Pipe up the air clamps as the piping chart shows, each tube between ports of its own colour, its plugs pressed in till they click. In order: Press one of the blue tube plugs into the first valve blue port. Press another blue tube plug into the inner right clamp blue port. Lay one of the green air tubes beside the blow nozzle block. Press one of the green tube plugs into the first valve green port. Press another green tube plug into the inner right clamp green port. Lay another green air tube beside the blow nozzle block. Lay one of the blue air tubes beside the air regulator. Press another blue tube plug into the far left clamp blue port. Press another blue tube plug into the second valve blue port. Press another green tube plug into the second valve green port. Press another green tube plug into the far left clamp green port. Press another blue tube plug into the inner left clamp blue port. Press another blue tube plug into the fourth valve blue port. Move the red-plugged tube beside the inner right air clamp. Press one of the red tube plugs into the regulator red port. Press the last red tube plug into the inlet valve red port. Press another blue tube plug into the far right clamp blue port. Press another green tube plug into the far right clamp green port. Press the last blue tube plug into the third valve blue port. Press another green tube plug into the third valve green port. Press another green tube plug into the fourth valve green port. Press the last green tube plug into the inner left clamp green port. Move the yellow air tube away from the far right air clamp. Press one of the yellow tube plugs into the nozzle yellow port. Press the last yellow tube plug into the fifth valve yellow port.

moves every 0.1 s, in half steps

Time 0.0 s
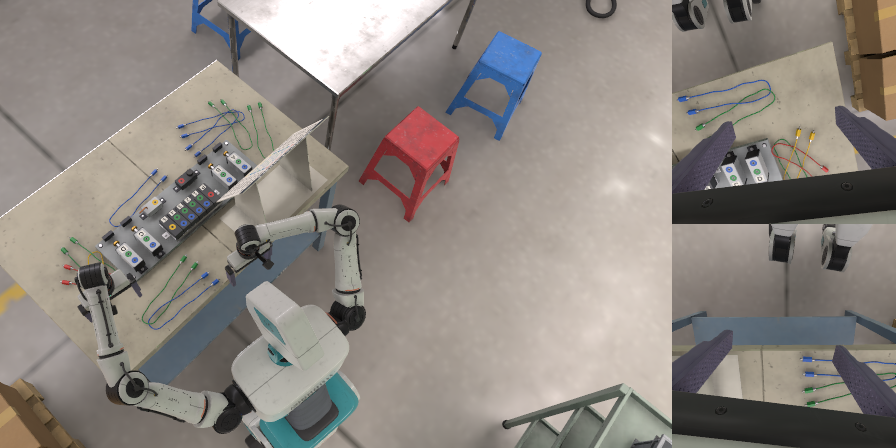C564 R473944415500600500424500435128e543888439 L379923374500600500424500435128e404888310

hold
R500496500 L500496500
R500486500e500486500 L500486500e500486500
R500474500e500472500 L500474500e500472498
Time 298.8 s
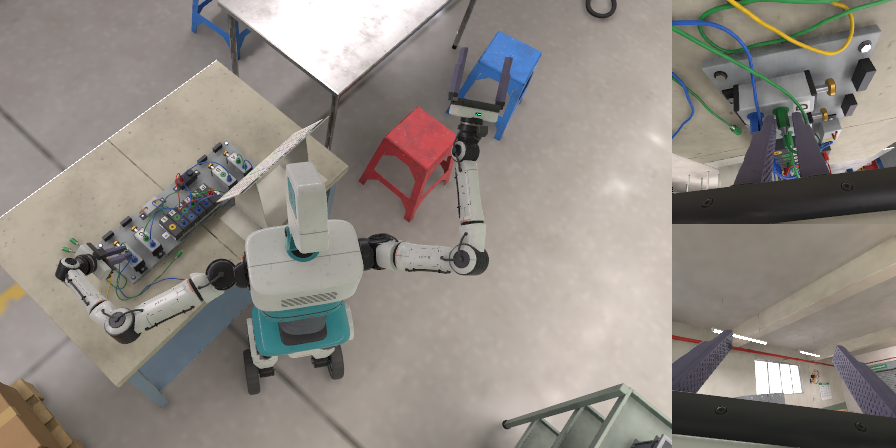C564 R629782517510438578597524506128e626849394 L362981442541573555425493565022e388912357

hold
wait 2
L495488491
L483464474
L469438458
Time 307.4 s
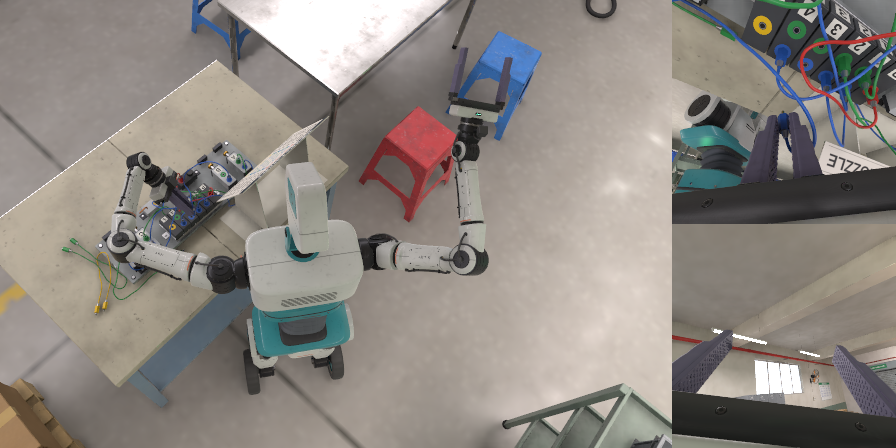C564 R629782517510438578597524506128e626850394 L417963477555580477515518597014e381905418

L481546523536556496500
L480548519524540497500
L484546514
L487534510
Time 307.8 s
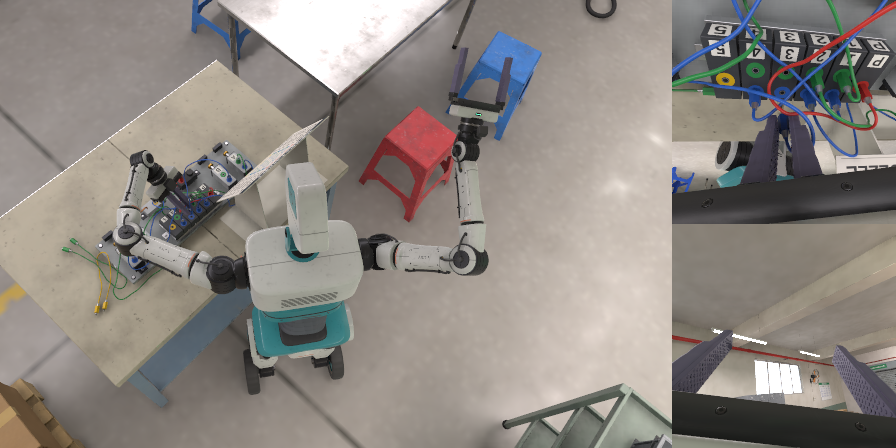C564 R629782518510438578597524506128e626850394 L413973481550583476544500590014e383908423

L492516503500500502500
L498504500
hold
hold
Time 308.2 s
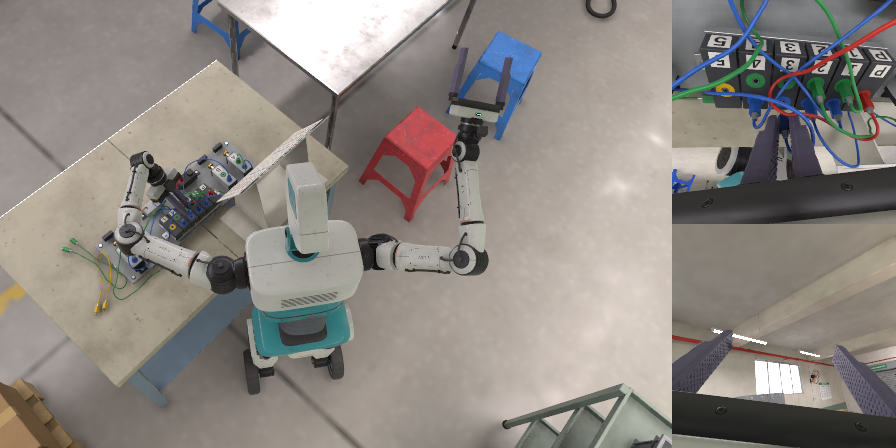C564 R629782517510438578597524506128e626850394 L412975482550583476544500590014e383908424

L500512500504500498500
L502522500505500495500
L502522500
L500518500
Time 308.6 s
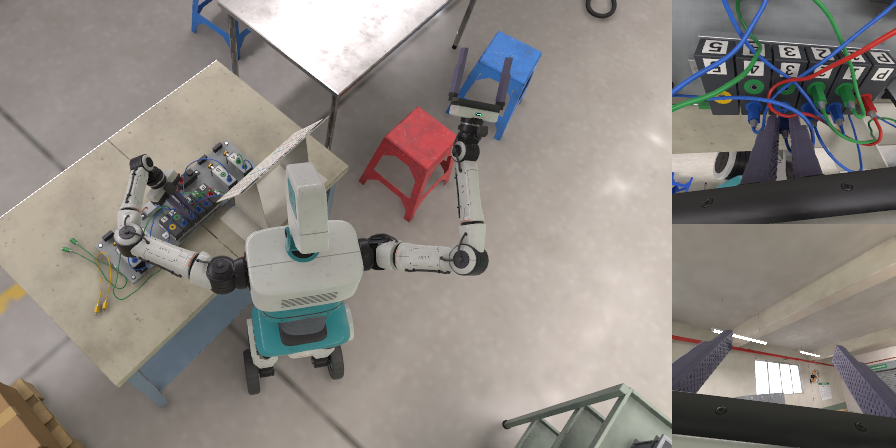C564 R629782517510438578597524506128e626850394 L413978482551583477544497590014e383910423

L498516502502500502500
L498516500
L498514500
hold
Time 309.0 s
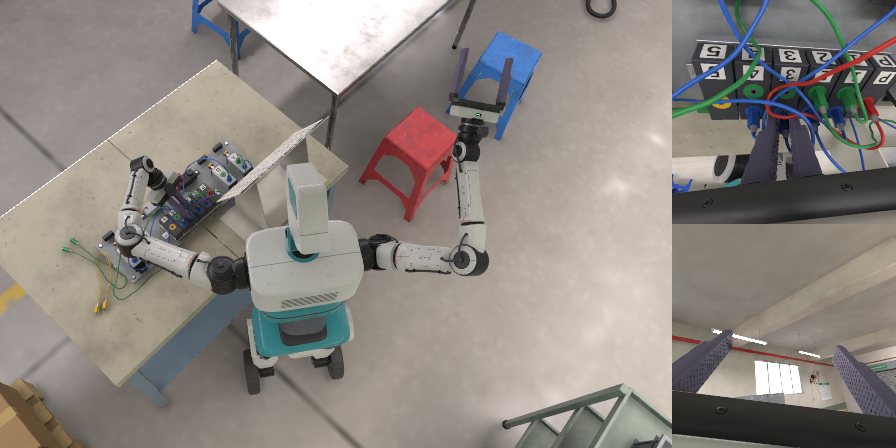C564 R629782517510438577597524506128e626850394 L413980482551583478544496590014e383910423

L498512500500500504500
hold
hold
L496518502
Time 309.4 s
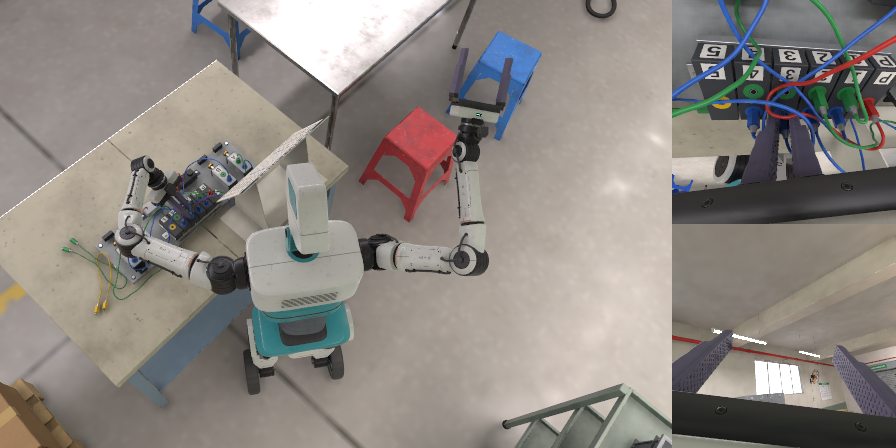C564 R629783517510438577597524506128e626850394 L413980482551583478544497590014e383910423

L496524502502498504500
L494530503503498506500
L494536503
L494542503503500508500
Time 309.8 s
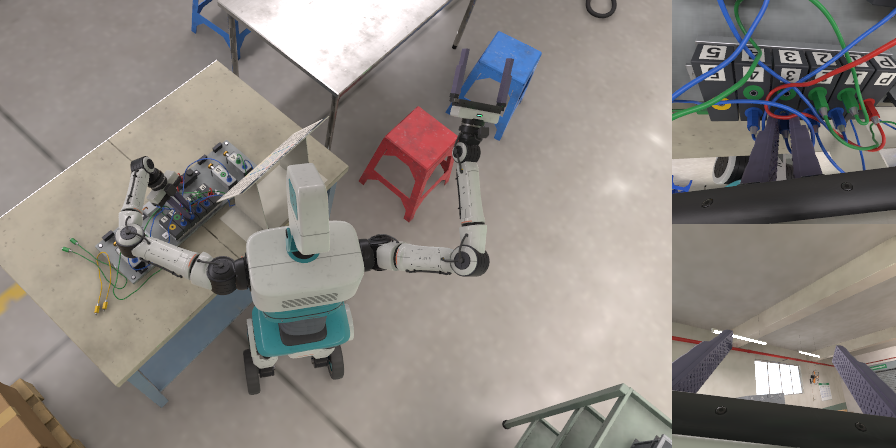C564 R630782517510437577597524506128e626850394 L413980482551583478544497590014e384911424

L494546503
L492546503
hold
hold
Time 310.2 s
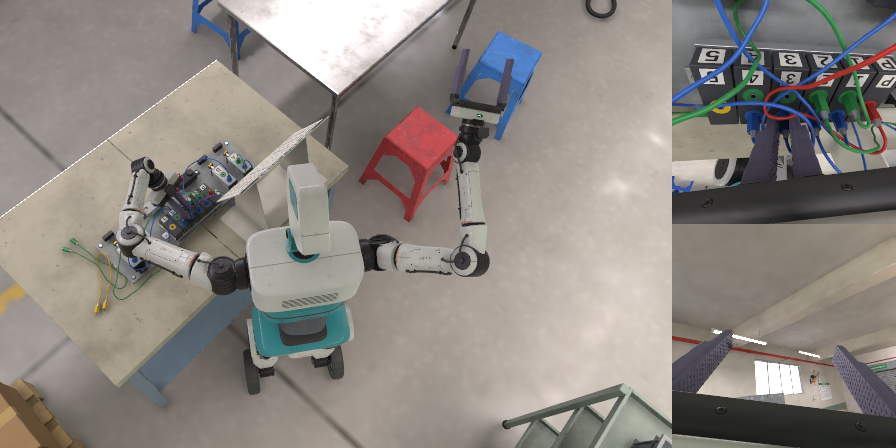C564 R630783516510437577597524506128e626850394 L413981482551583478545496589014e384911424

L494536503
L496524502501498506500
L498510500500498502500
L498502500500498500500
L500496500500500498500
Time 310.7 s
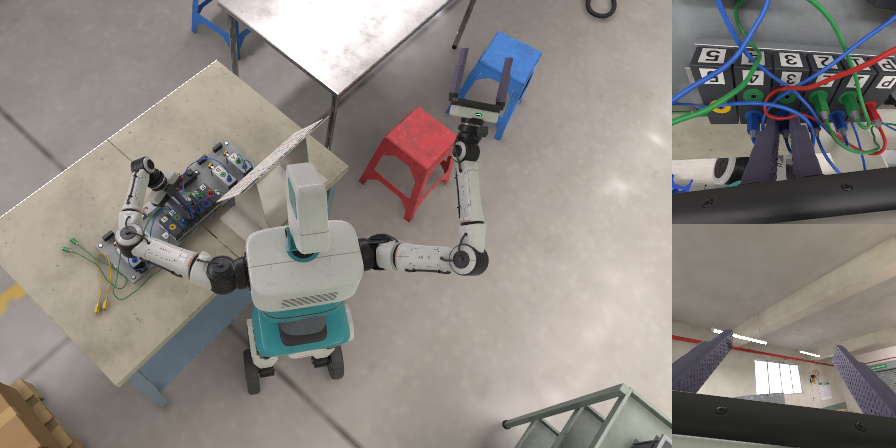C564 R629783518510438578597524506128e626850394 L413981482551583478544497590014e383911423

L500494500
hold
hold
hold
L500500500500500500500
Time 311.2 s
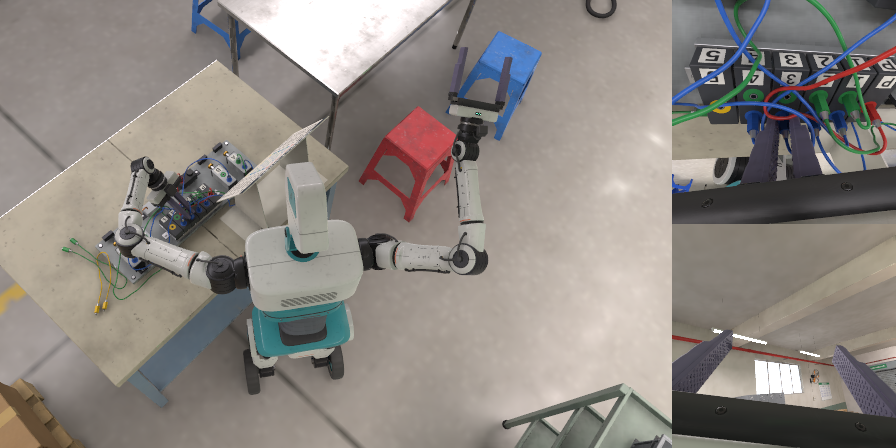C564 R629782518510438578597523506128e626850394 L413981482551583478544497590014e383911423

hold
hold
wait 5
L500500500500500500510
L500500500500500500508
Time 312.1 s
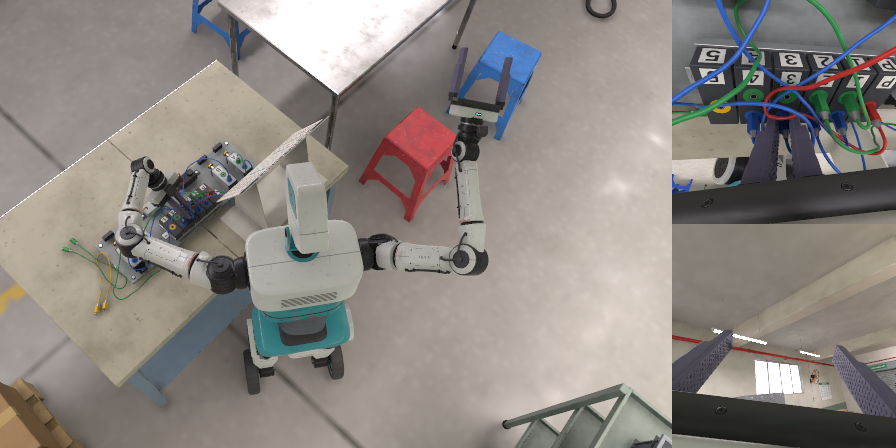C564 R629782518510438578597524506128e626850394 L413981482551583478544497590014e384911423

hold
hold
hold
hold
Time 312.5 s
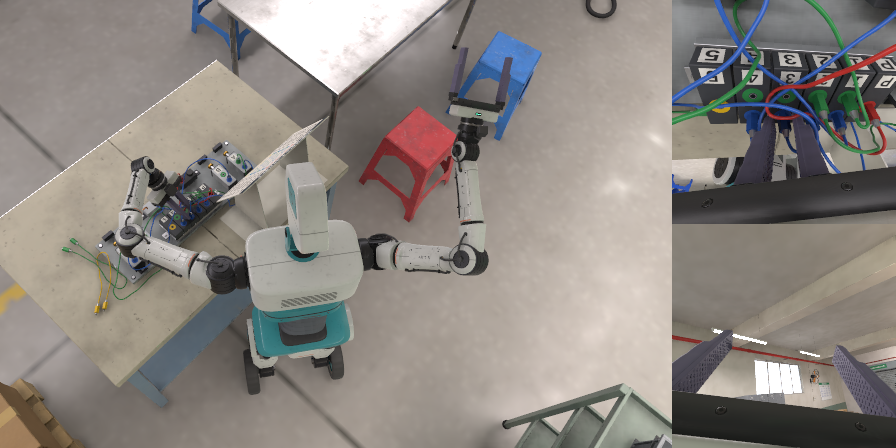C564 R629782518510438578597524506128e626850394 L413981482551583478544497590022e384911423

L496494500
L487466506
L475438511498494500500
L469424514489470505500
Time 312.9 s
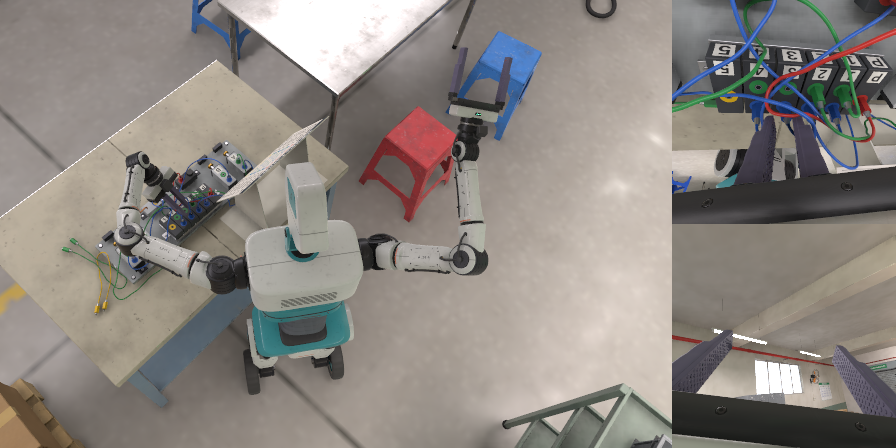C564 R629782518510438578597524506128e626850394 L409973483551583478540500592022e383909424

L471420512481446510500
L476424503475428511500
L485438490469420510500e482470452
L490444481467418508500
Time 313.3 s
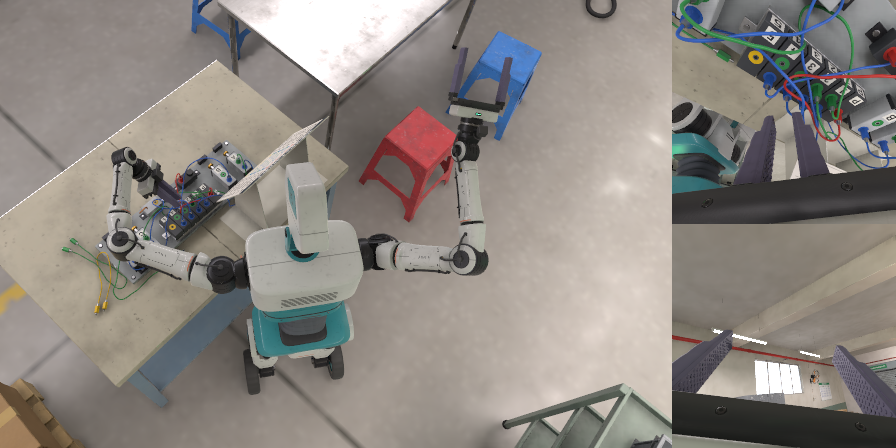C564 R629782517510438577597523506128e626850394 L404958483553584490486520597022e381903417

L493444473466418504500
L494446465466418498500
L493450461467418494500
L492460455465422490500
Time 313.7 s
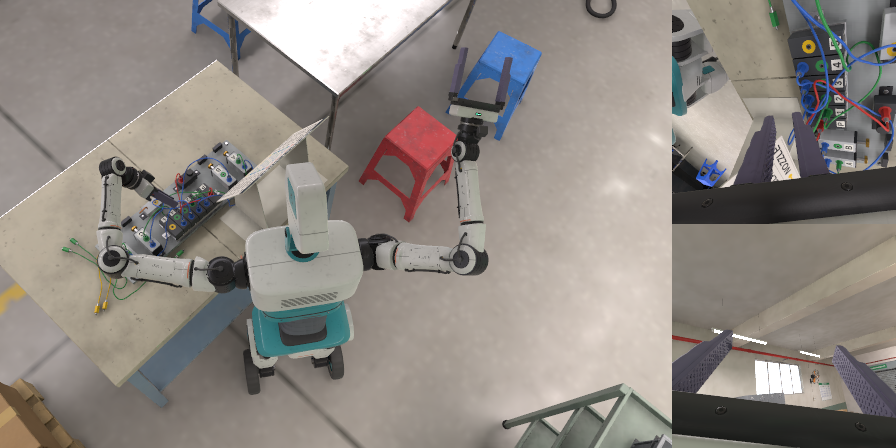C564 R629782517510438577597523506128e626850394 L403946475556583503435542564022e378901401

L491470447464424484500
L491478443463424480500
L490486437463426478500
L490494435465430474500
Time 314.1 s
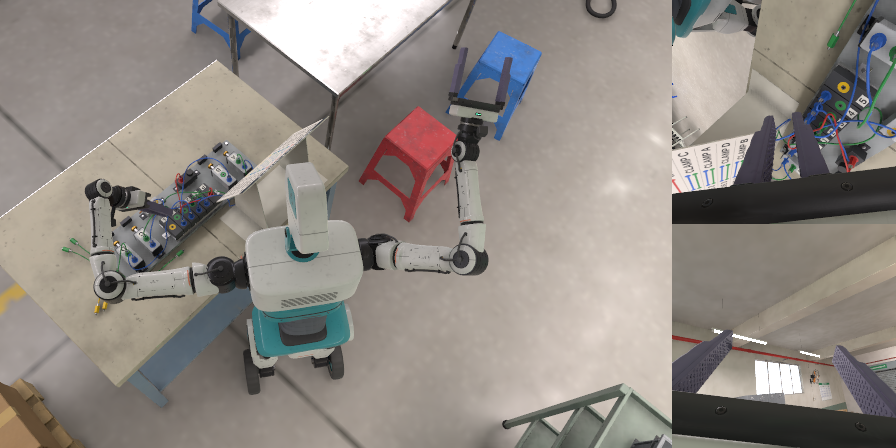C564 R629782517510438577597523506128e626850394 L401942462563576516422563507022e379901382

L490502435464432472500
L490512439464434470500e526504414
L491520443464434468500e530504418
L492528449464434468500e533500425
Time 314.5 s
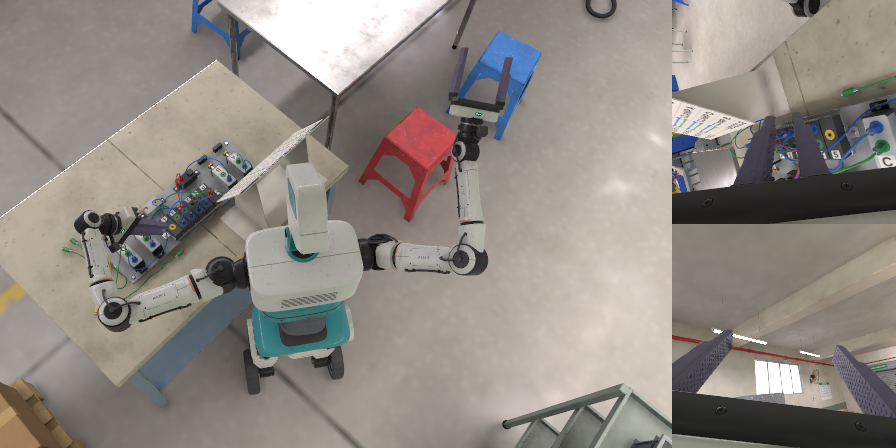C564 R629782518510438578597523506128e626850394 L399945449567567531449572454022e385901362

L492538455464436468500
L493550461464436468500
L494558465464434468500
L494562470464434468500
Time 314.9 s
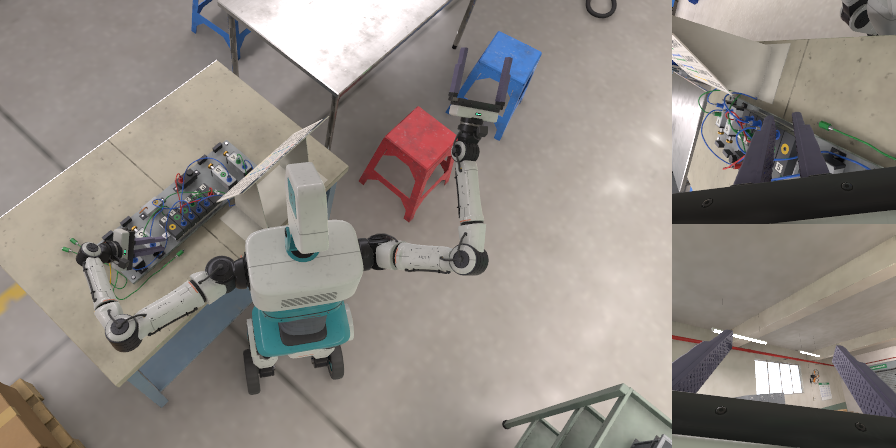C564 R629782518510438578597523506128e626850394 L397957440564561547499561421022e393899349

L495562474462432468500
L496560480462432470500e532478466
L496554484462430470500e529474472
L499546488462430470500e526466479
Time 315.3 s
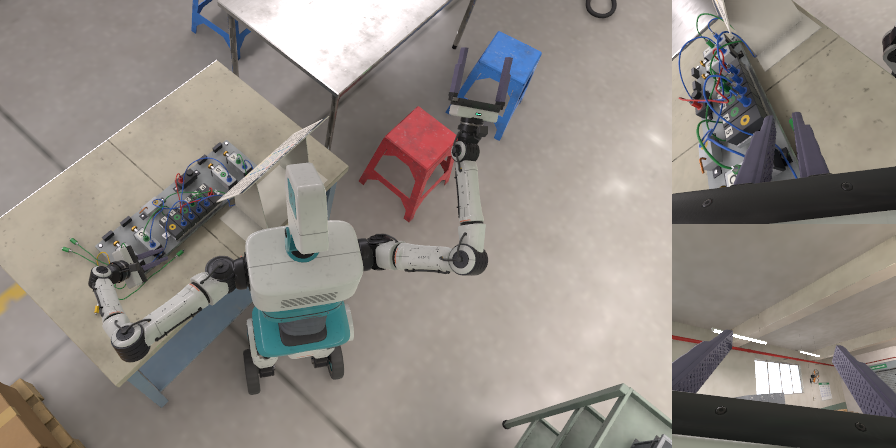C564 R629782517510438578597524506128e626850394 L396969436550563559553531422022e400894341

L499538494462428470500e526472479
L500536500464430472500e520474485
L501534506469438478500e508468499
L503540508480462486500e490482515
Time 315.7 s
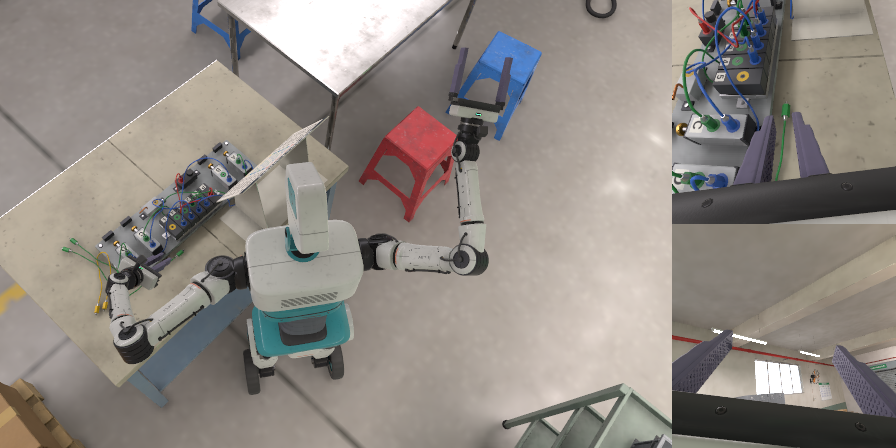C564 R629782517510438578597524506128e626850394 L397977436533570563588502452022e403887339

L503538508493486495500
L502524504
L500506502500500500500
hold
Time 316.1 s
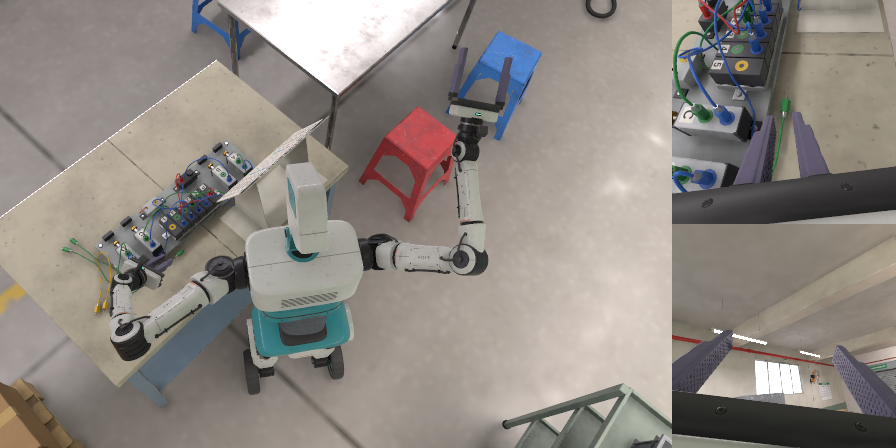C564 R629782517510438578597524506128e626850394 L397981437532571563589500455022e401888341

hold
L510522519500502500511
L523542538
L525548543500502500500
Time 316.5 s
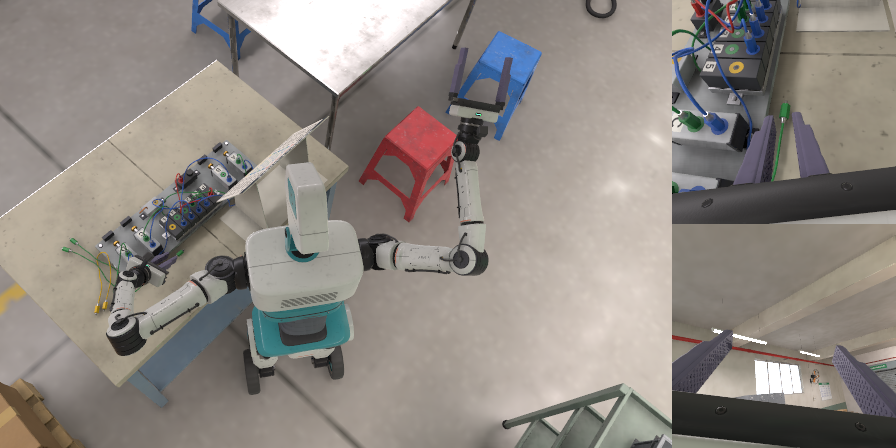C564 R629782518510438578597523506128e626850394 L400987443533570563589500454022e397890345

L523544539500504500500
L518538534
L516532528
L510528517
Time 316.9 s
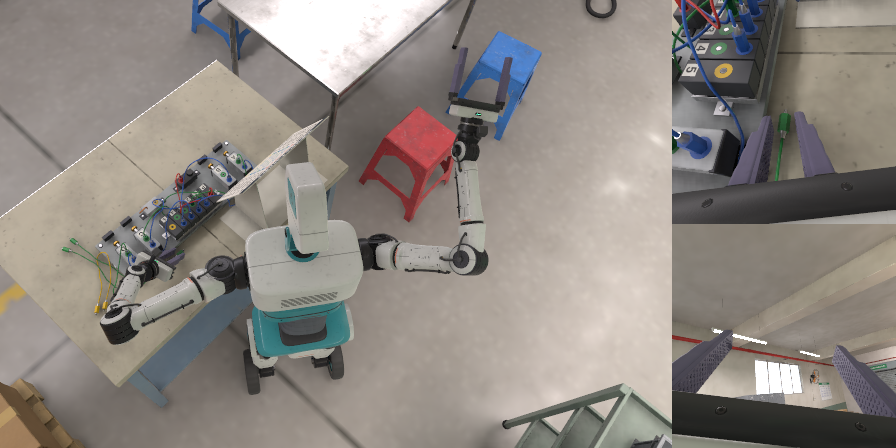C564 R629782518510438578597523506128e626850394 L404995449534570562588500452033e390896353

L505522505
L500514500
L500506500
L500506500
hold
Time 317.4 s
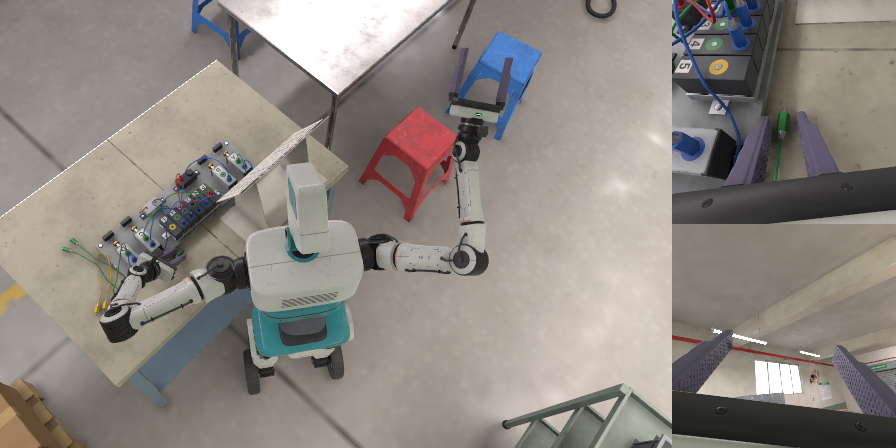C564 R629783517510438578597524506128e626850394 L404998450534570563588500453033e389897354

hold
L500506500498500500467
hold
hold
hold
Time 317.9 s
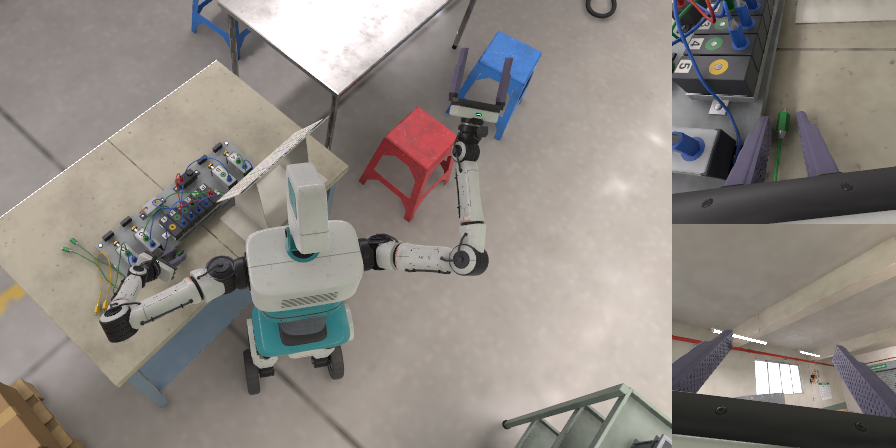C564 R629783517510438577597524506128e626850394 L404998450534571562588500453033e389897355

hold
hold
hold
hold
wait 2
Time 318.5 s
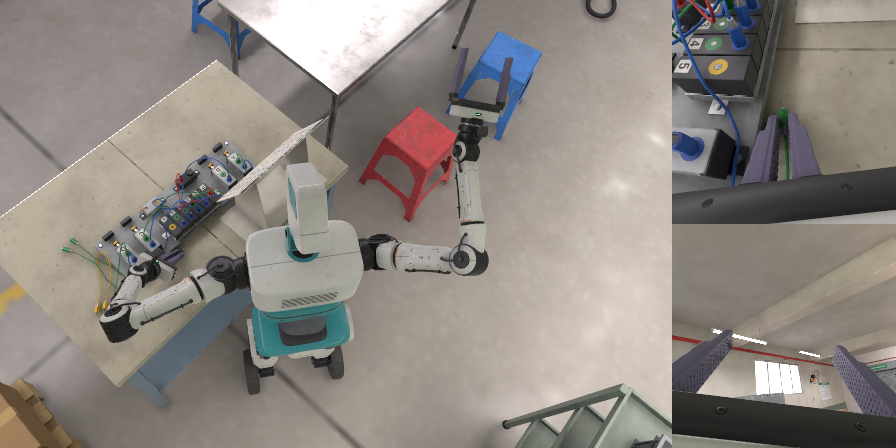C564 R629782517510438577597524506128e626850394 L405998450534571562588500453012e389897355

L498490502500504502500
L498464500502506504500
L500442502508522515500
L502434504516548530500
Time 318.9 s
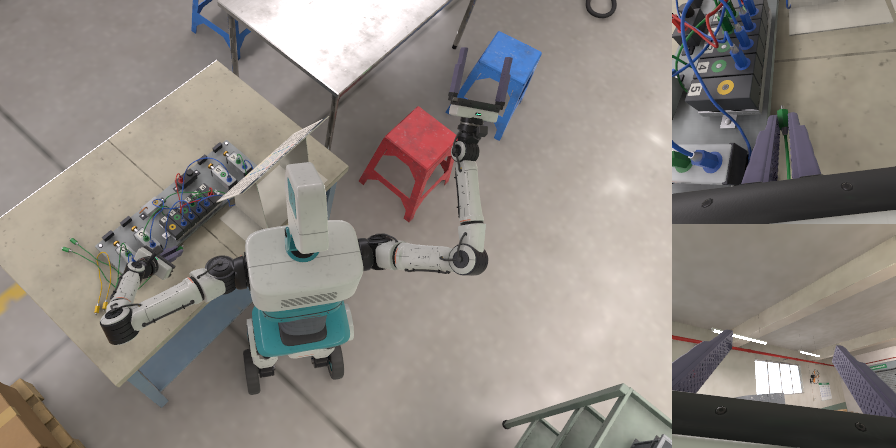C564 R629782517510438577597524506128e626850394 L404989450535571561581510442012e391894352

L501428508521562540500
L499416512523562539500
L502404516521560536500
L502396520520556534500e505508491
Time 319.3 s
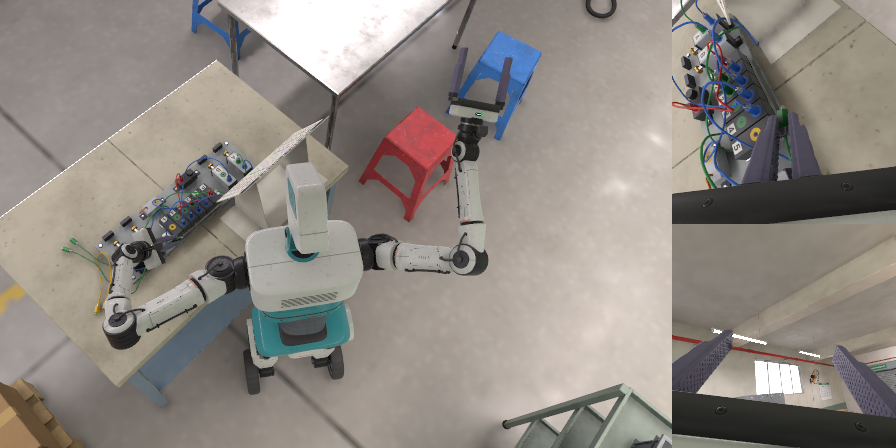C564 R629782517510438577597524506128e626850394 L405969453541573554539539417012e393891349

L501398524522554532500
L501402526524556531500
L502412534526562533500
L501426542528566535500
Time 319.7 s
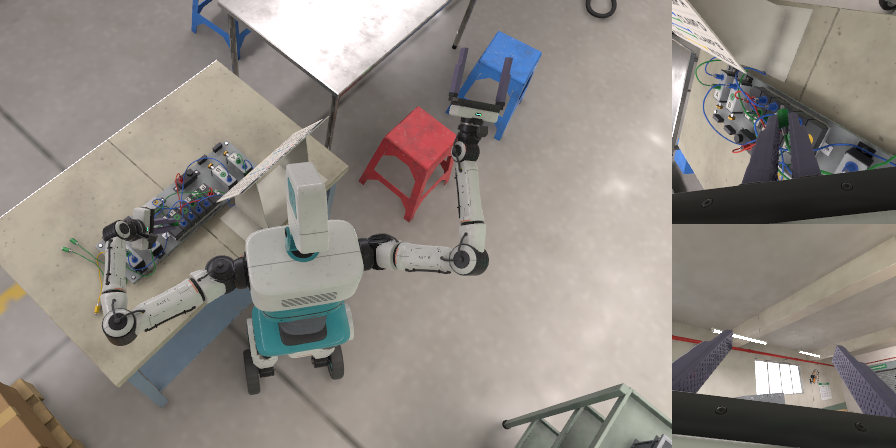C564 R629782517510438577597524506128e626849394 L405949459545575548488559420012e391895352

L502444548530568535500
L503464554534570532500
L503484558536572532500
L501500558538572530500
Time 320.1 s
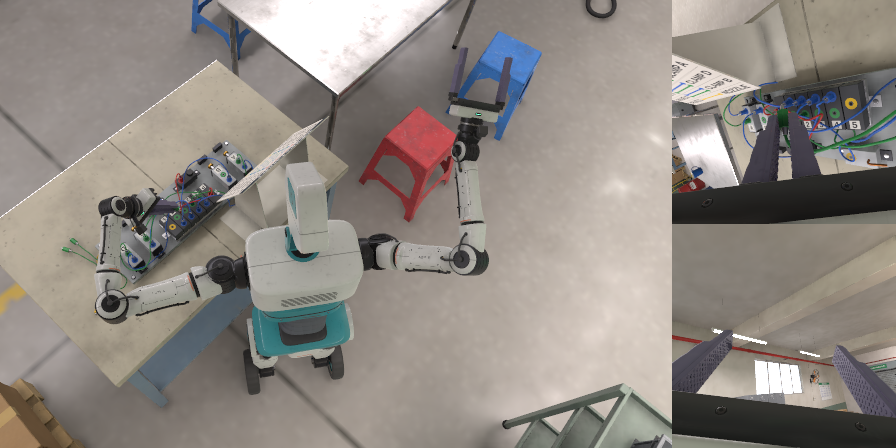C564 R629782517510438578597524506128e626849394 L405942471551575542438566457012e383898367

L501514554540574529500
L502526550540574529500
L501536544542572527500
L502546536543572523500
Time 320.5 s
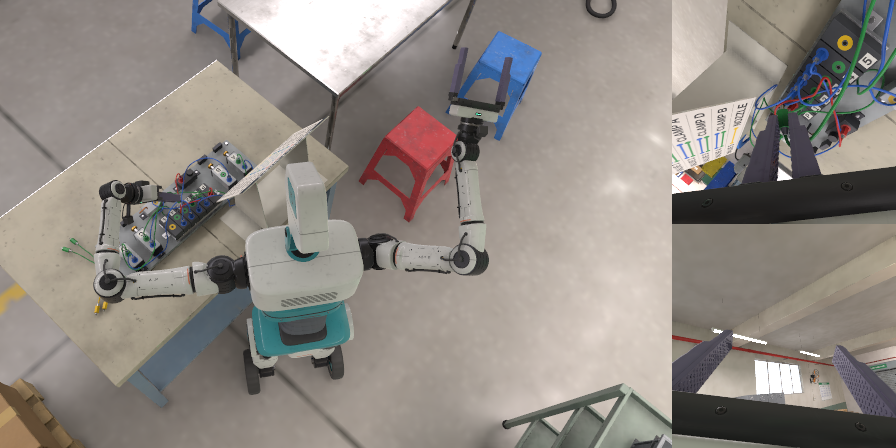C564 R629783518510438578597524506128e626849394 L405948482557574534418555518012e378900383

L502552530545570521500
L499554524545570521500
L500554520547568520500
L500552516549568518500
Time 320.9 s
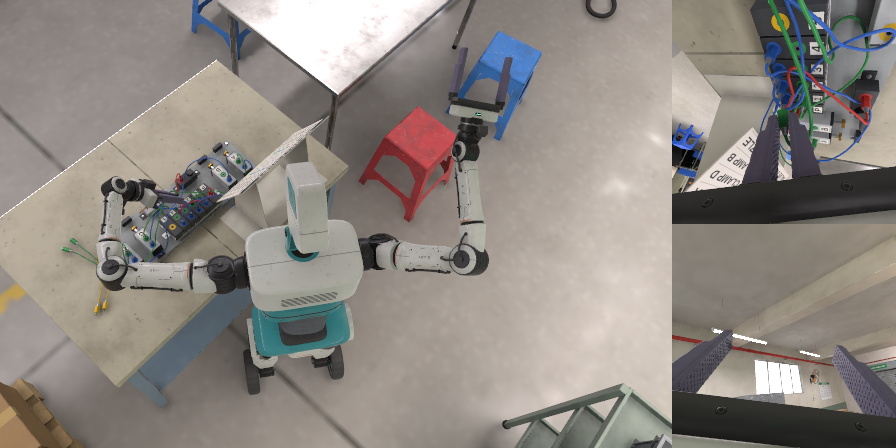C564 R629782518510438578597524506128e626850394 L406960487563573527437528572012e378904394

L499548510546564516500
L500550504544558513500
L500550500531542510500
L500546500515518504500
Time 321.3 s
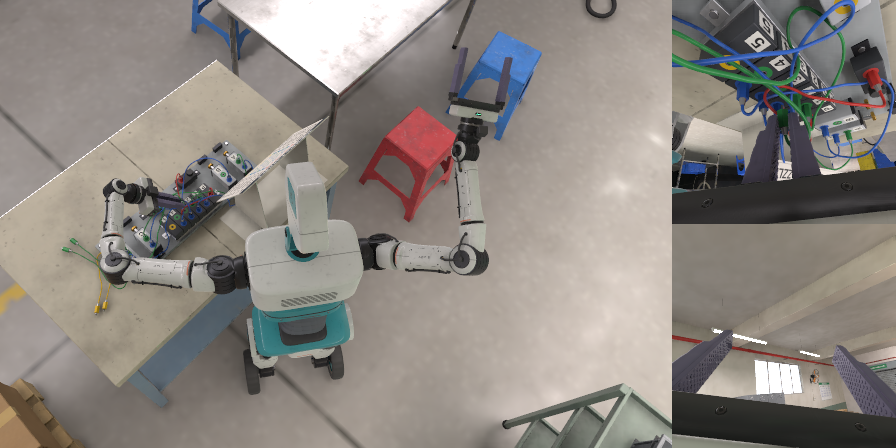C564 R629782518510438578597523506128e626850394 L406971487567571523467501594012e378908400

L500534500504504501500
L500516500
hold
hold
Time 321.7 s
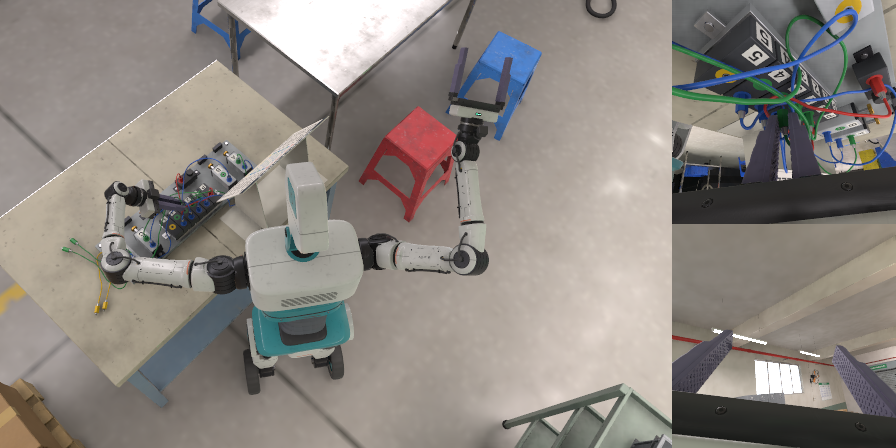C564 R629782517510438578597524506128e626850394 L406974488567571523467500595012e378909401

L500474500
L498450500
L486456498
L477476497
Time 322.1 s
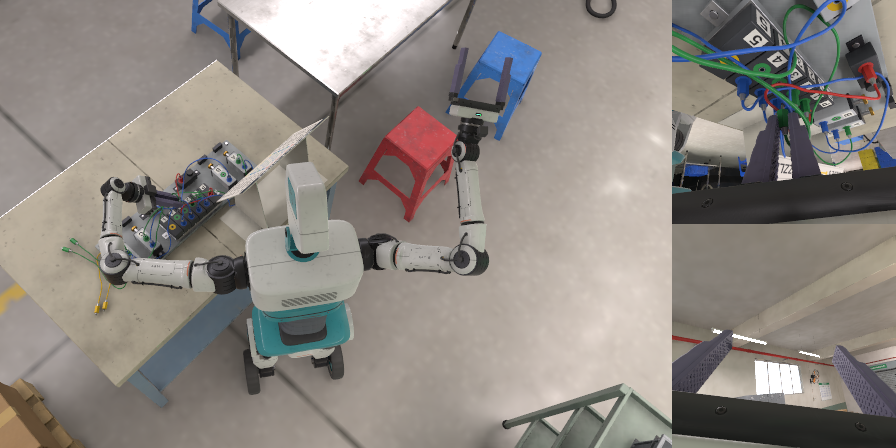C564 R629782517510438577597524506128e626849394 L404967487566571523467500594012e378907400

L484490498
hold
hold
L506514501
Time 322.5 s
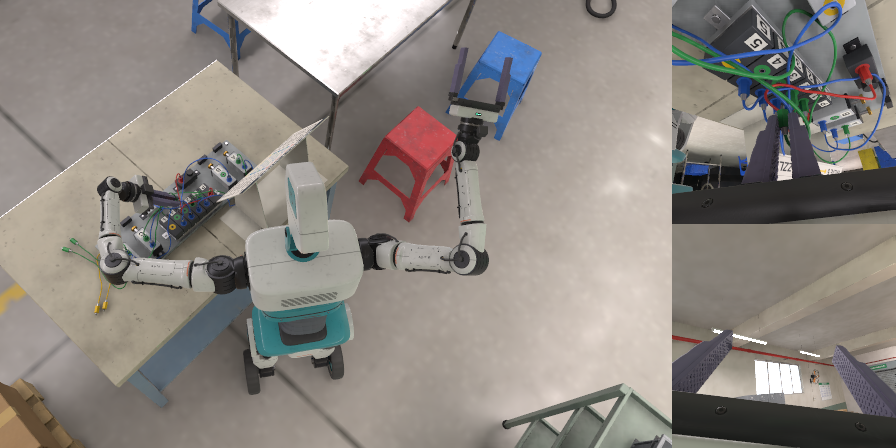C564 R629782517510438578597524506128e626849394 L402966487566571523467500594012e378907400

L513528504
L525530505e499498506
L533524504
L523526503
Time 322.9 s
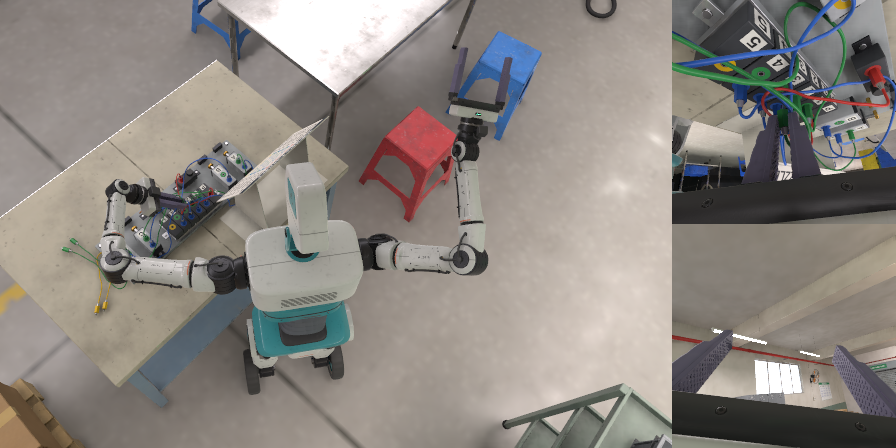C564 R629783518510438578597524506128e626850394 L408972488566571523467500595012e378907401

L508532499
L500528500
L498520500
L500510500
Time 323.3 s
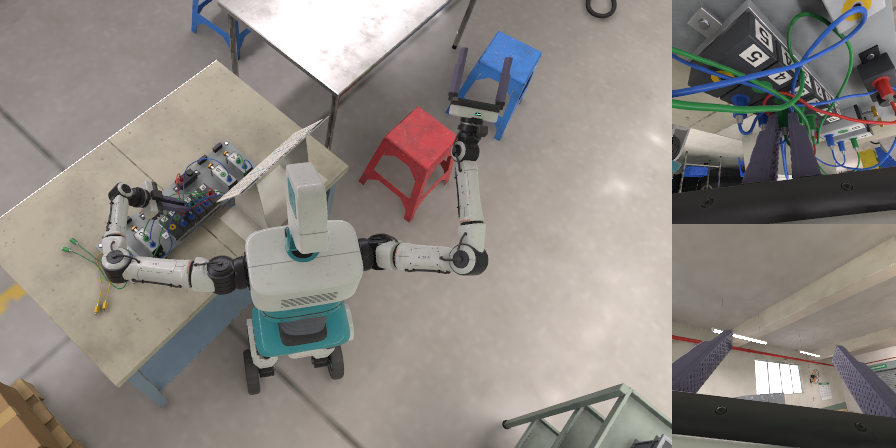C564 R629782518510438578597524506128e626850394 L408977488567571523467500595012e378909402

L500504500
hold
hold
L496500499
L492500499
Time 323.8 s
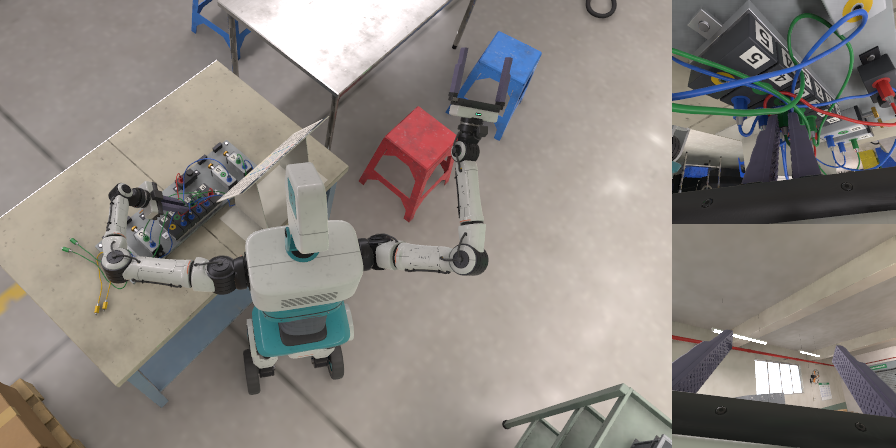C564 R629782517510438578597524506128e626850394 L408978488566571523467500595012e378909402

L488500499
L490500499
L494502499
hold
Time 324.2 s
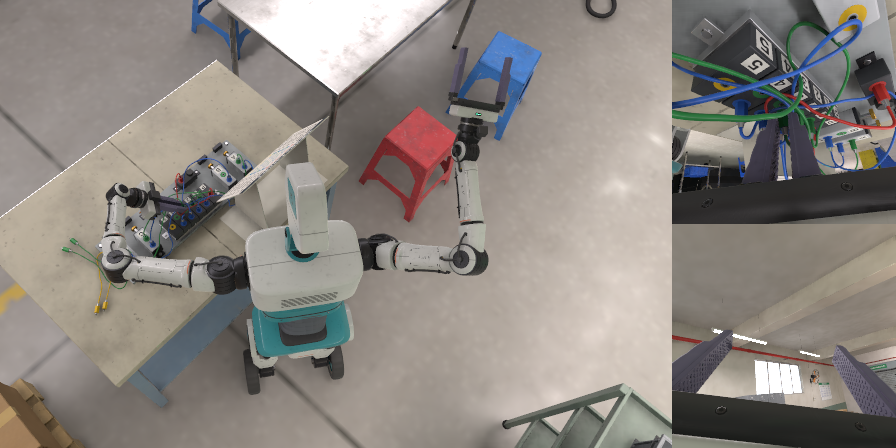C564 R629782517510438578597524506128e626850394 L406978488567571523467500595012e378909402

hold
L498500500
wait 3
L500504502
L500506502
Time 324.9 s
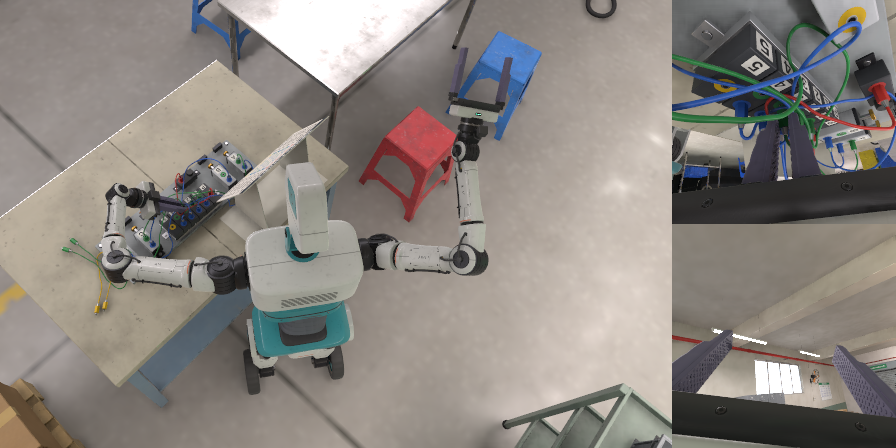C564 R629782517510438578597524506128e626850394 L406978488567571523467500595012e378909402

L498512500500500502500
L498516500
hold
L496514500
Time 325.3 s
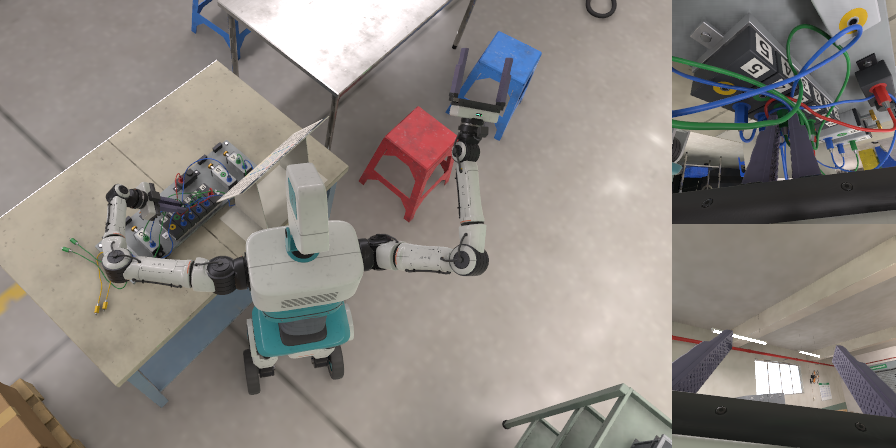C564 R629782517510438577597524506128e626850394 L406979488567571523468500595012e378909402

hold
L498514500499500504500
hold
hold
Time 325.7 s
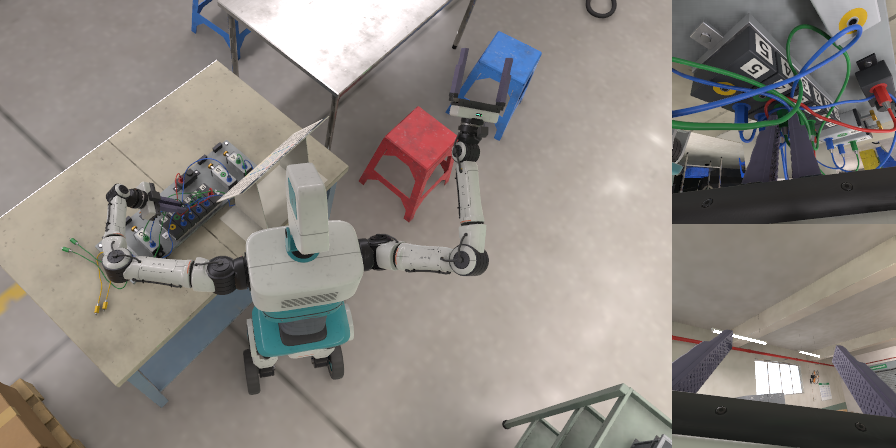C564 R629782517510438577597524506128e626850394 L406979488567571523468500595012e378909402

L496520500
L496528500497498504500
L496534499497498506500
L494540499497500508500
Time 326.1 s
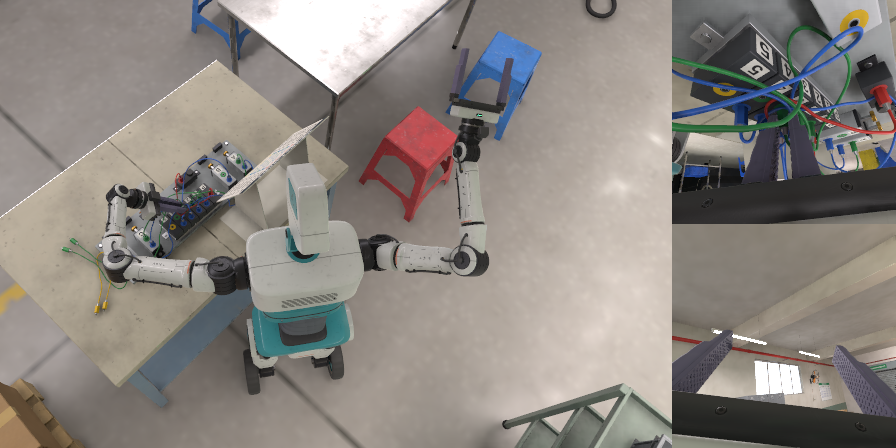C564 R630782517510438577597524506128e626850394 L406979488567571523467500595012e378910403

L494548499
L494552499495500511500
L494552499
hold
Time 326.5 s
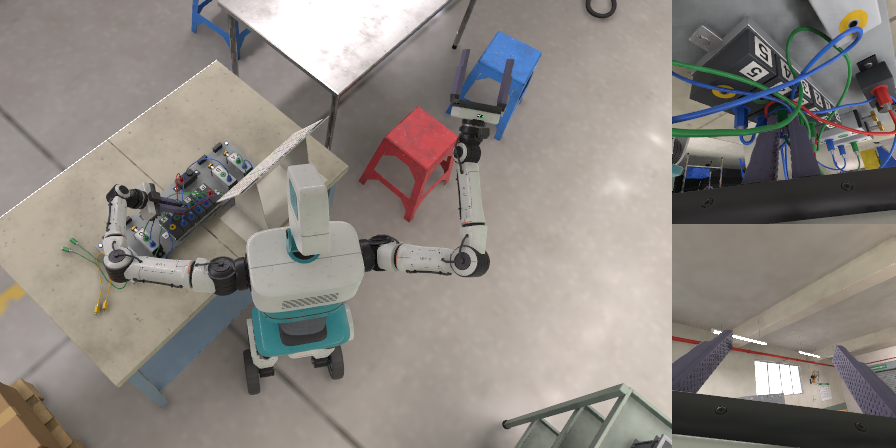C564 R630783516510437577597524506128e626850394 L406980488567571523468499595012e378910403

hold
L494546499
L494532499497498506500
L496516500498498502500
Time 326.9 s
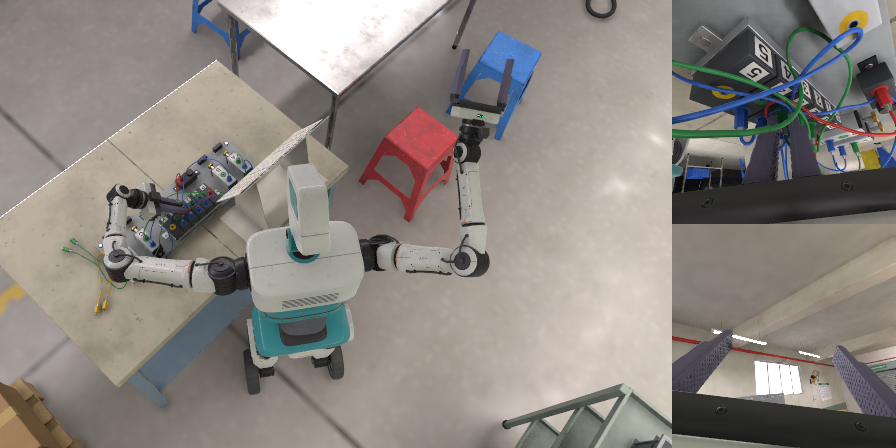C564 R630783517510437577597524506128e626850394 L406980488567571523468499595012e378910403

L498508500498498500500
L498500500500498500500
hold
hold
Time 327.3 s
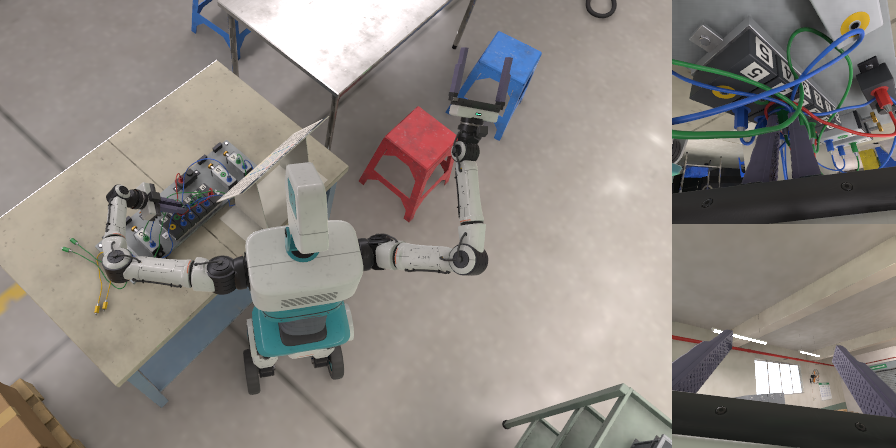C564 R629782518510438578597524506128e626850394 L406980488567571523468500595012e378910402

hold
L498504500498500502500
L496510500
L496514500499500504500
L496520499
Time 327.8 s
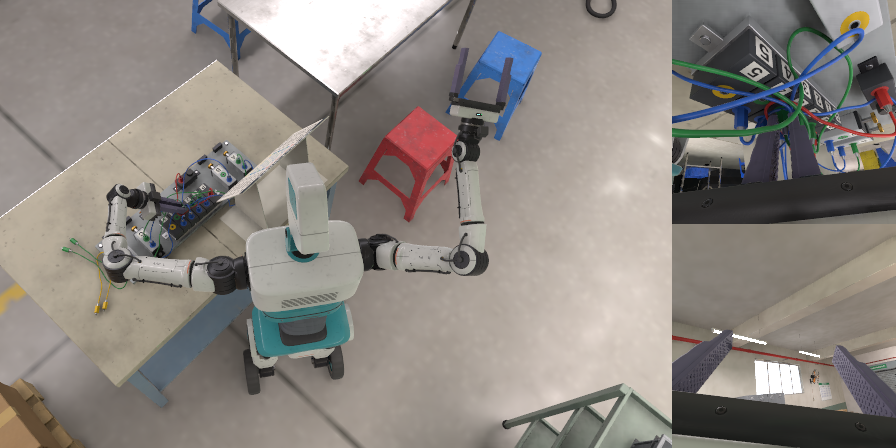C564 R629782517510438577597524506128e626850394 L406980488566571523468500595012e378910403

hold
hold
hold
L494528499497500506500
L494534499
